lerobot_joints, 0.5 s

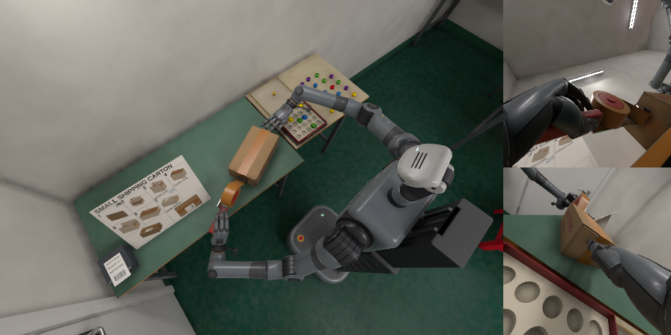R joints 56 41 -47 59 117 -66 -74, 665 -135 830, 3 29 -96, 11 95 29, 28, tips 58 103 74, 33 142 98, 6 152 102, -22 144 97. L joints 4 26 41 66 141 -97 -106, 491 425 891, 75 -66 -2, 13 18 -97, 16, tips 20 -29 124, 25 -63 124, 6 -59 122, -13 -53 116. Torso joints 606. Base. Camera 217 471 1968, 30 -26 -92, -70 -72 -2
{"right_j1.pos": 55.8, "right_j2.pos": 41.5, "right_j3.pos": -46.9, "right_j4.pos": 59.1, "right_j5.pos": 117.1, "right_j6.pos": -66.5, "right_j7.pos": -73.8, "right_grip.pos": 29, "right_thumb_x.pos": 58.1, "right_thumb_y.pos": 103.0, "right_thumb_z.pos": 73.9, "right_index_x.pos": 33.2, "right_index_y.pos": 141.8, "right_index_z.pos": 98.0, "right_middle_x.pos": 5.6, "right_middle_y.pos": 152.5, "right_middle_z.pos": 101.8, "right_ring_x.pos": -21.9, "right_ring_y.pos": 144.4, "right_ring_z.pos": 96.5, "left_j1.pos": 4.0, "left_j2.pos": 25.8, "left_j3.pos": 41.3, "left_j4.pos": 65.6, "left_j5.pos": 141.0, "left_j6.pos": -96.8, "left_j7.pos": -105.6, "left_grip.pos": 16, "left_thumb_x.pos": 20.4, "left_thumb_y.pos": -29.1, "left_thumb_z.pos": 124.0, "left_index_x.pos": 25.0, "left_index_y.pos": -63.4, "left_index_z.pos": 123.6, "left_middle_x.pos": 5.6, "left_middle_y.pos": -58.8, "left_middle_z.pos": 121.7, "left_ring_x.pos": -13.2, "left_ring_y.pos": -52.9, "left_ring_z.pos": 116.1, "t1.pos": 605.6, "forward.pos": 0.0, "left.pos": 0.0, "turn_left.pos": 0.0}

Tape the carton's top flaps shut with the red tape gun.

{"right_j1.pos": 55.9, "right_j2.pos": 41.6, "right_j3.pos": -47.3, "right_j4.pos": 60.2, "right_j5.pos": 116.8, "right_j6.pos": -66.1, "right_j7.pos": -73.4, "right_grip.pos": 32, "right_thumb_x.pos": 57.3, "right_thumb_y.pos": 103.6, "right_thumb_z.pos": 74.0, "right_index_x.pos": 34.4, "right_index_y.pos": 148.7, "right_index_z.pos": 83.3, "right_middle_x.pos": 5.6, "right_middle_y.pos": 153.0, "right_middle_z.pos": 101.5, "right_ring_x.pos": -21.7, "right_ring_y.pos": 144.3, "right_ring_z.pos": 97.0, "left_j1.pos": 2.8, "left_j2.pos": 25.0, "left_j3.pos": 41.5, "left_j4.pos": 70.6, "left_j5.pos": 142.0, "left_j6.pos": -94.1, "left_j7.pos": -103.2, "left_grip.pos": 1, "left_thumb_x.pos": 20.5, "left_thumb_y.pos": -64.6, "left_thumb_z.pos": 108.7, "left_index_x.pos": 23.2, "left_index_y.pos": -46.2, "left_index_z.pos": 116.8, "left_middle_x.pos": 5.6, "left_middle_y.pos": -50.1, "left_middle_z.pos": 117.2, "left_ring_x.pos": -12.2, "left_ring_y.pos": -43.2, "left_ring_z.pos": 110.7, "t1.pos": 605.8, "forward.pos": 0.0, "left.pos": 0.0, "turn_left.pos": 0.0}
